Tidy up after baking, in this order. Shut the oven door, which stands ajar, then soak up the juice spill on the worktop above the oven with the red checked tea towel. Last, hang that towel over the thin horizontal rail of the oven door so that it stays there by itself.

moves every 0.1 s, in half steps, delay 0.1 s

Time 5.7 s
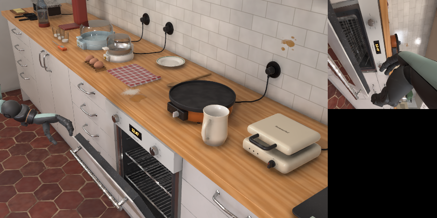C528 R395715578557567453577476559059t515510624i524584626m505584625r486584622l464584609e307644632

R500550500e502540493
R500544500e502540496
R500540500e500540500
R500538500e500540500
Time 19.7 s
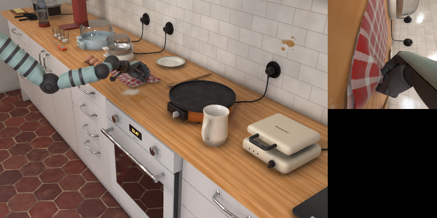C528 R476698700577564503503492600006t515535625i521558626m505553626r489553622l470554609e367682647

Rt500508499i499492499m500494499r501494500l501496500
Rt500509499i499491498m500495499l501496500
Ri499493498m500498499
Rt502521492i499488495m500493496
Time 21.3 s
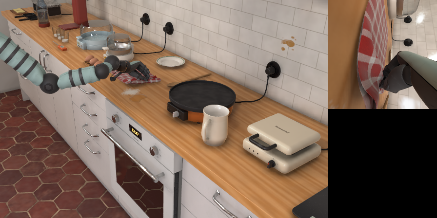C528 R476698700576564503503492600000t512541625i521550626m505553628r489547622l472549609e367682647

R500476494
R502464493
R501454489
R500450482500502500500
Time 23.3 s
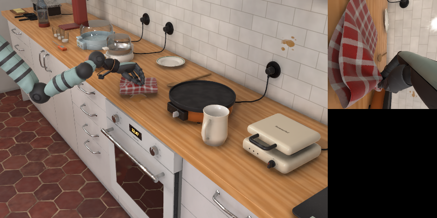C528 R472685655570564468547492588000t512542625i521550626m505553628r489547622l472549609e358690636

hold
hold
R500502500
R500508500
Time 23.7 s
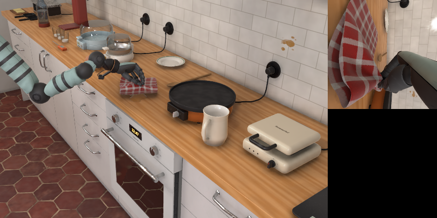C528 R472685655570564468547492588000t512542625i521550626m505553628r489547622l472549609e358690636

R500516500
R500522500
R500526500
R499524501
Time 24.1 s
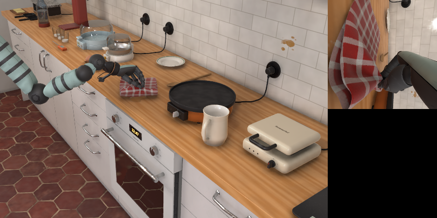C528 R472690655570564468547492588000t512542625i521550626m505553628r489547622l472549609e355691637

R500520503
R501514501
R500508500500502500500
R499504499
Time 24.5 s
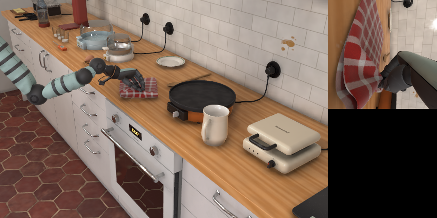C528 R472693655570564468547492588000t512542625i521550626m505553628r489547622l472549609e354692637

hold
R497502497
R493502495
R489502494
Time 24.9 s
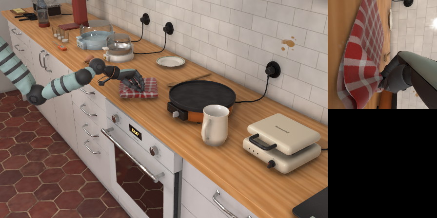C528 R472694655570564468548492588000t512542625i521550626m505553628r489547622l472549609e353693637

R485502492
R479502489
R477502486
R477502486
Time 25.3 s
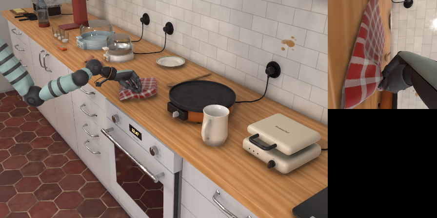C528 R467694653570564468548492588000t512542625i521550626m505553628r489547622l472549609e350695636

R477502486
R477502486
R478504485
R482504484
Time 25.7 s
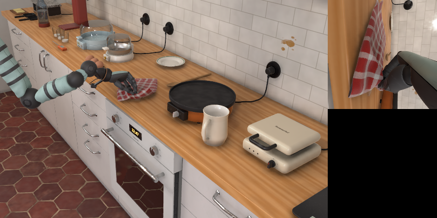C528 R462695649570564468548492588000t512542625i521550626m505553628r489547622l472549609e346696634

R488502481
R494500476
R497502473
R500504473
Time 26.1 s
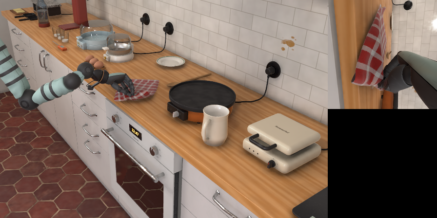C528 R460695644570564468548492588000t512542625i521550626m505553628r489547622l472549609e345697632

R501504475
R504502475
R510502475
R515502478
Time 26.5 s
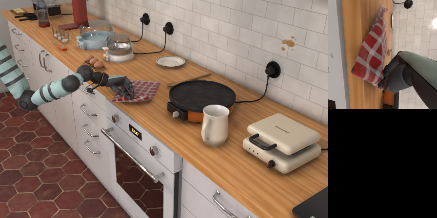C528 R461696639569564468548492588000t512542625i521550626m505553628r489547622l472549609e346696629

R517502480
R518504481
R519502480
R516502482
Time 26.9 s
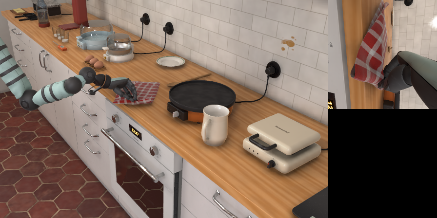C528 R465696635569564468548492588000t512542625i521550626m505553628r489547622l472549609e349694627

R512502486
R509502492
R506502495
hold
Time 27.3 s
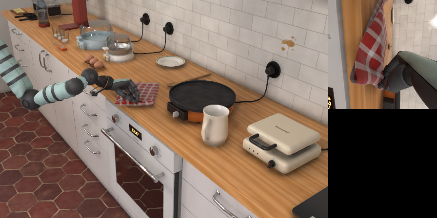C528 R468697633569564468548492588000t512542625i521550626m505553628r489547622l472549609e351693626

hold
hold
R500496497501502499500
R499492496504504499500
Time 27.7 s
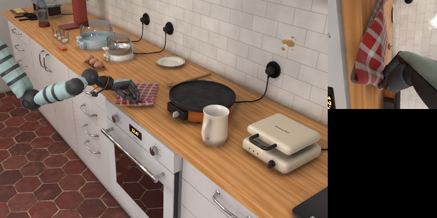C528 R467696632570564468548492587000t512542625i521550626m505553628r489547622l472549609e351693626

R498484491507506496500
R496476490507510493500
R494468487512514492500
R495462486513518491500
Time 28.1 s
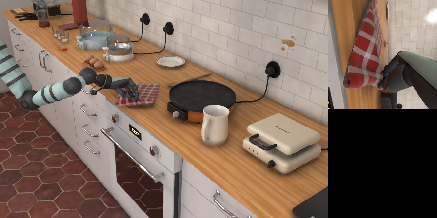C528 R466691630570564467554484583000t512542625i521550626m505553628r489547622l472549609e349694626

R495456480515522489500
R491452478519524488500
R490448477521526487500
R489450475521526487500
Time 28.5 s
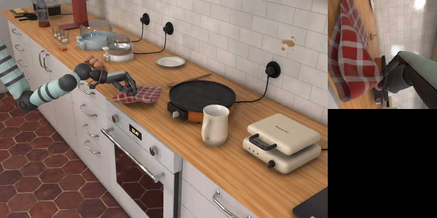C528 R465681625569563464565468569000t512542625i521550626m505553628r489547622l472549609e345696628

R489452475522524486500
R489452473523524487500
R489454470523526487500
R489456470523526487500
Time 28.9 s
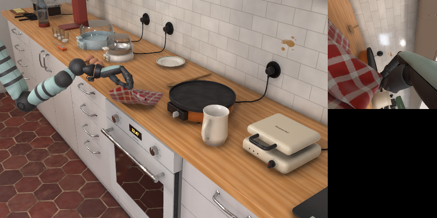C528 R462670619568563462572450548000t512542625i521550626m505553628r489547622l472549609e343698630

R486460470523524487500
R486458470523524487500
R486458470525524489500
R486460470523524490500
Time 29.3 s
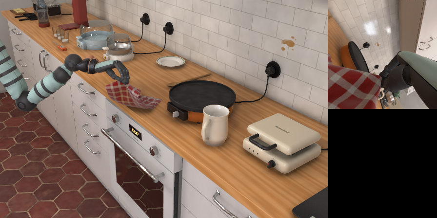C528 R459661612567564462574437523000t512542625i521550626m505553628r489547622l472549609e343698632

R485460468522522488500
R485462468522522488500
R480464466519520491500
R475468466515516492500
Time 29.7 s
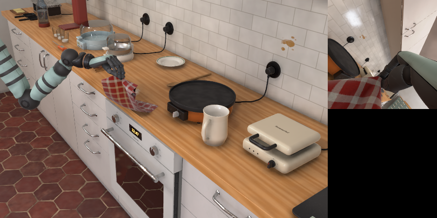C528 R455653605566565462570429500000t512542624i521550626m505553628r489547622l472549609e346696634

R468472462513512494500
R465476461510510496500
R466482466506508497500
R470490470503504497500
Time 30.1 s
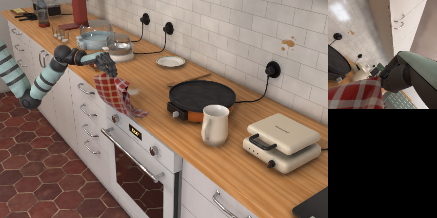C528 R448647598566565462567427490000t512542624i521550626m505552628r489547622l472549609e346696633

R476502473
R484508482
R497518494
R510522502
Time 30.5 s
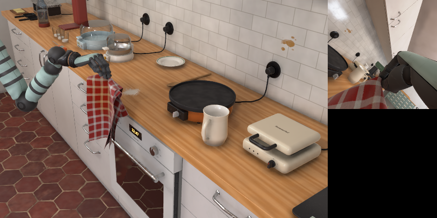C528 R445649594566565462567426489000t512542624i521550626m505552628r489547622l472549609e342698630

R521528511
R532530520
R540532526
R545528529
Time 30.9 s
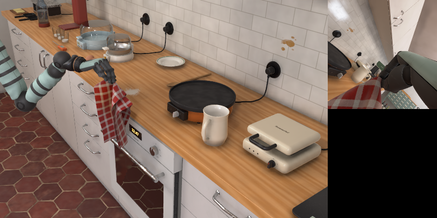C528 R451656597566565462567426489000t512542624i521550626m505552628r489547622l472549609e341698633

R547524531
R546522534
R546520534
R545516532
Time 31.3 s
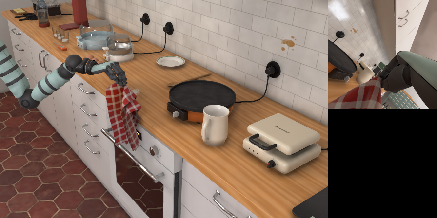C528 R462661605566565462567426489000t512542624i521550626m505552628r489547622l472549609e346697636

R540514529
R534512526
R527510521
R522506518
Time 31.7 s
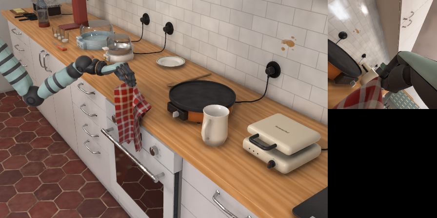C528 R469664610566565462567426489000t512542624i521550626m505552628r489547622l472549609e350695639

R515504511
R510504505
R504502502
R501500501
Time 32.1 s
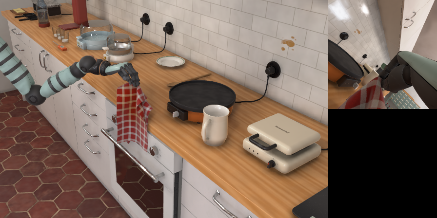C528 R472665612566565462567426489000t512542624i521550626m505552628r489547622l472549609e351694640

hold
hold
hold
hold
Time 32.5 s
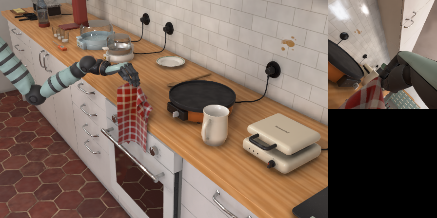C528 R472665612566565462567426489000t512542624i521550626m505552628r489547622l472549609e351694640

hold
hold
hold
R500504500
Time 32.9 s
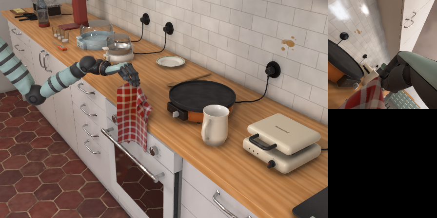C528 R472665612566565462567426489000t512542624i521550626m505552628r489547622l472549609e351694640

R501510501500502500500
R501518501
R500524503
R499532501
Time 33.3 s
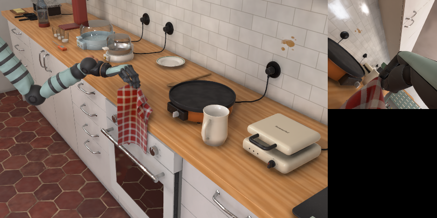C528 R472668612566565462566426488000t512542624i521550626m505552628r489547622l472549609e350695640

R499540501
R497544500
R494546497
R490546492
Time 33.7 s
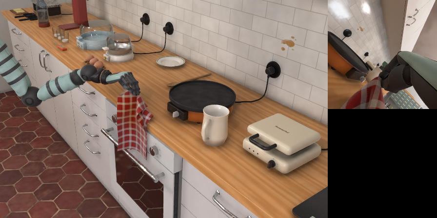C528 R471678612566565462566426488000t512542624i521550626m505552628r489547622l472549609e345697640

R486548491
R482546486
R478546485
R477546483
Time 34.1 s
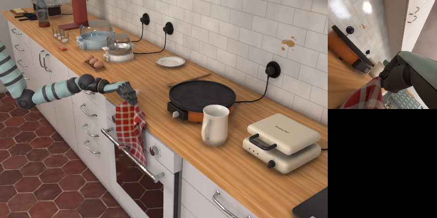C528 R467688609565565461566426488000t512542624i521550626m505552628r489547622l472549609e338700638

R477548483
R477550483
R479550486
R485552489
